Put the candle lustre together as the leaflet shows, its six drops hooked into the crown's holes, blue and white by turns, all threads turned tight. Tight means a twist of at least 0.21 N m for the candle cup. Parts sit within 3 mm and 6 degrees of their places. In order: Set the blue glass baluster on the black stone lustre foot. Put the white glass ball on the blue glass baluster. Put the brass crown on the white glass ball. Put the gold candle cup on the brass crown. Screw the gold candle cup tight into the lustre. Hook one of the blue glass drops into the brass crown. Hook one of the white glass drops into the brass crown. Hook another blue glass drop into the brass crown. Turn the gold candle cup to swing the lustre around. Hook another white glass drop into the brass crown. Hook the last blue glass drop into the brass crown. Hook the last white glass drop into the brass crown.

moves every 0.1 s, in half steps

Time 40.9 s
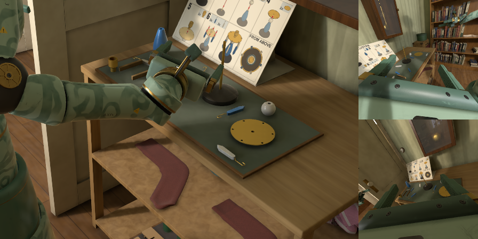C535 R512645521532507594591525467110e435616435 L406662630592506461461533414110e318634595

hold
L498508500499498504500
L494524499497494510500
L490540499494486519500
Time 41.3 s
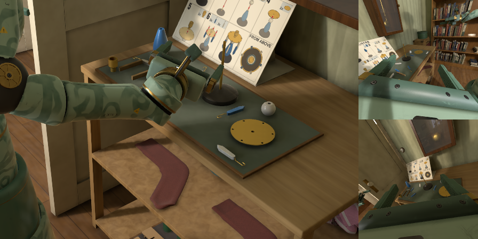C535 R512645521532507594591525467110e435616435 L406665630592511463462530413110e318634595

L486556500491480527500
L482572500488472534500
L478584501485464536500e493502446
L476594503483452537500e501504429
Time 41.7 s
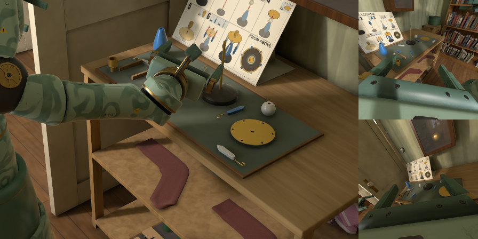C535 R512645521532507594591525467110e435616435 L402681631594530482477513404110e315634587

L475600507485442536500e510506420
L473594510486438532500e520506419
L475582509487440524500e532504421
L479566511492444513500
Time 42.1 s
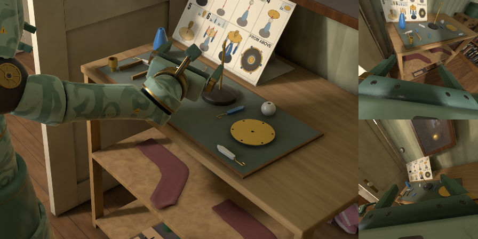C535 R512645521532507594591525467110e435616435 L397699632586548516517502402110e319635571

L483552510495452509500
L487538508497462504500
L491526507498472500500
L495516505500482500500
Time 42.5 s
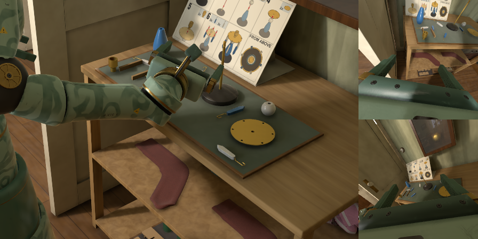C535 R512645521532507594591525467110e435616435 L394707634579550535541500409110e327636563

hold
hold
hold
Le491500505
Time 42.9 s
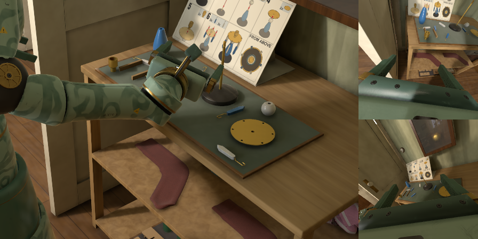C535 R512645521532507594591525467110e435616435 L394707634578550537543500410110e328636561

Le478498513
Le470496518
hold
L500500500
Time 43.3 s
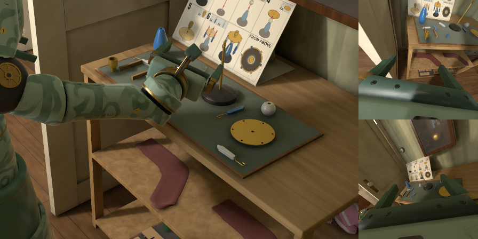C535 R512645521532507594591525467110e435616435 L394707634578550537543500410110e324635564

hold
hold
hold
hold
B501500497
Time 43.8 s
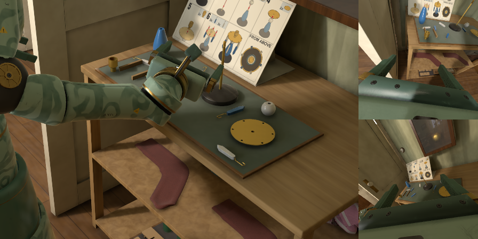C535 R512645521532507594591525467110e435616435 L394707634578550537543500410110e324635564

B503498490
B507496480
B510494469
L502500500 B513492459
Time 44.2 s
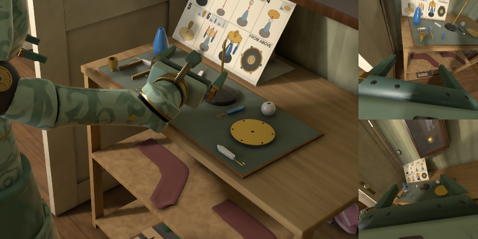C535 R515645512539507592589525461110e433616433 L405707634581550532536500407110e329635568

B517491449
B520489441
B521487433
B523486427
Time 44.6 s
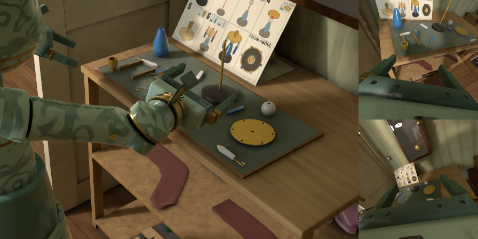C535 R519645490554507584580525446110e425616427 L432707629585550517519500402110e344635577

B525485423
B526484419
B526483417
B527483416
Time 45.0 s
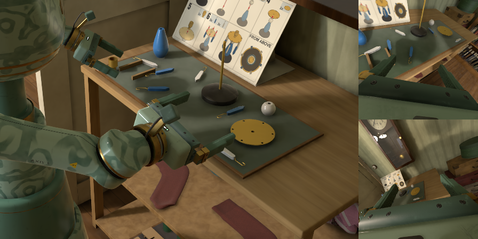C535 R518645461572507569566525429110e412616421 L466707616586550497496500400110e368635585

B527484417
B526484419
B524485424
R498498500 B523486428
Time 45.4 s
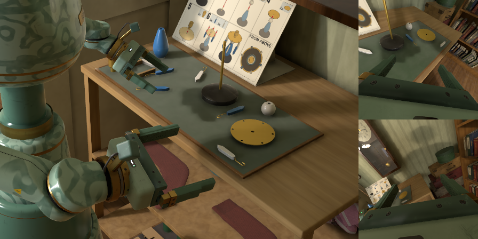C535 R510645432586507550547525416110e398616418 L496707595583550477473500404110e394635588

B521488435
B519489442
B516491451
B513492460
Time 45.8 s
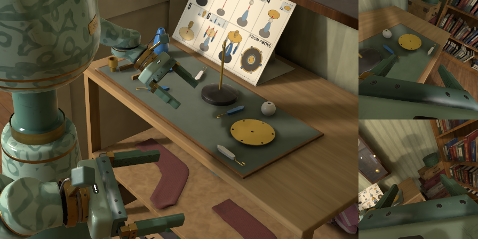C535 R501645414593507536533525409110e387616418 L513707577579550464458500409110e412635586

B510494470
B506496481
B503499491
hold
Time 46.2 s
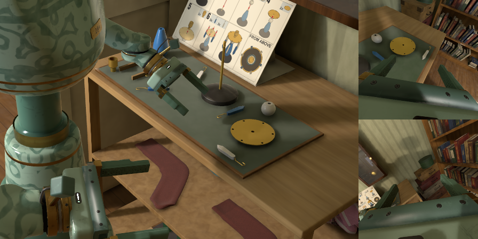C535 R498645409595507531529525407110e383616418 L518707571577550460453500411110e419635585

hold
hold
hold
hold
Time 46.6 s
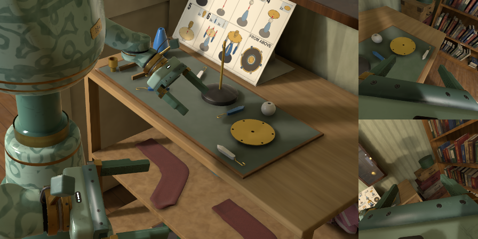C535 R498645409595507531529525407110e383616418 L518707571577550460454500411110e419635585

hold
Re498502498 L500498500e494504503
R500498500e495506495 Le491510505
Re493510493 Le487514508
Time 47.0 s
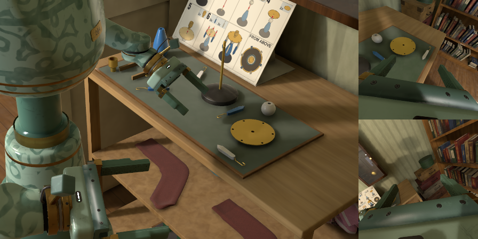C535 R498645409595507531529525408110e383616418 L518707571577550460454500411110e418636585

Re491512493 L500498500e485516510
R500498500e491514493 Le483520512
Re491516491 Le483524512
Re491516489 L500498498e481526511
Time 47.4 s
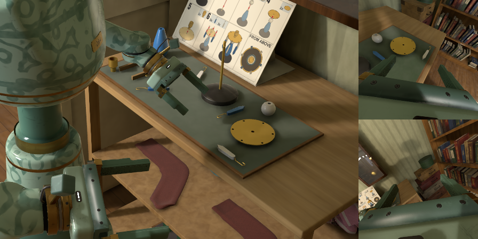C535 R498645409595507531529525407110e381619416 L518707571577550460454501411110e415640588

Re489518489 Le481528509
Re489518489 Le481530509
R500498500e491520489 Le483532506
Re491518489 L500498500e484532502
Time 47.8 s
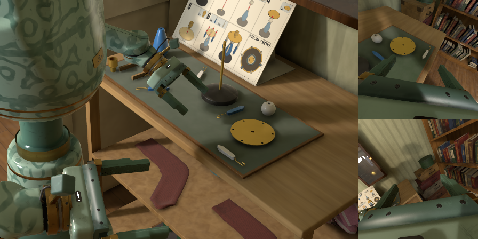C535 R498645409595507531529525407110e379623414 L517707571577551460454501411110e411646589

Re492518489 Le486532500
R500498500e492518489 L500498498e486532500
Re493520491 L502498498e488534498
Re493520491 Le489534495
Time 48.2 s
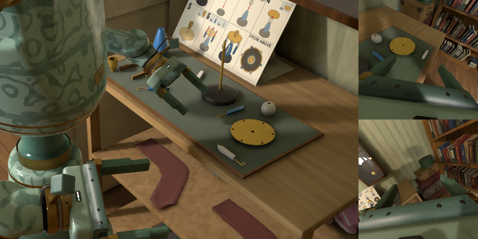C535 R498645409595507531529525408110e377627411 L517707571577551461454501411110e408653589

Re495518491 Le489532495
R500500500e495516493 L500500498e492530497
Re497516494 Le494524497
Re497514496 Le496520499
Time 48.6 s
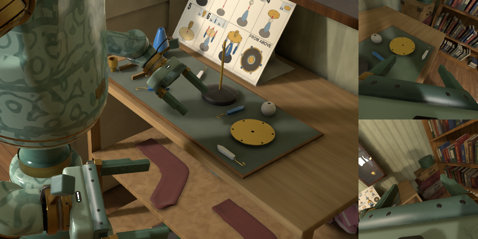C535 R498645409595507531529525408110e376630409 L517707571577551461454501411110e406659588

Re498512498 Le498518500
Le498514500
hold
L500502500e500506500
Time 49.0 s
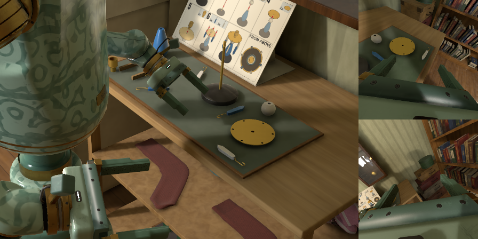C535 R498645409595507531529525408110e376631409 L518707571577551461454501411110e405662588

R500502500 Le500504500
hold
hold
hold
L497498510507506491475
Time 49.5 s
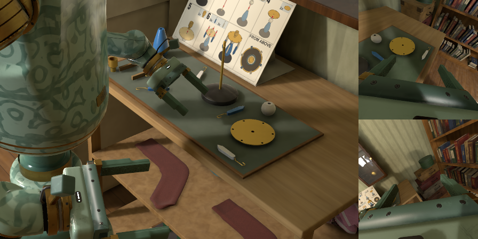C535 R498645409595507531529525408110e376632409 L517707571577551461454501411110e405662588

L495498521514514484500e495488539
L490498530521518477500e493480553
L488496534527520472500e491478556
L487496536531520472500
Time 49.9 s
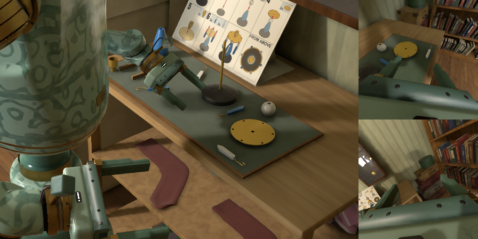C535 R498645409595507531529525408110e376632409 L516706576579544458445521419085e404659598

L489496538533520472500
L487496540538520469500
L486496544542522466500
L484496550550524463500
